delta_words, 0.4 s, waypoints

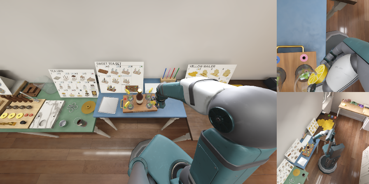R 124 655 313, -46 81 37, 61 59 -53, 33, tips 15 11 124, 15 75 126, 7 44 71. Base. Head 44 57. Camera 792, 0 84 54, 100 0 0

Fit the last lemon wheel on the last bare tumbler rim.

R right 0 tipaway 0 close 3t500501500i500499500m500500500 B500500500
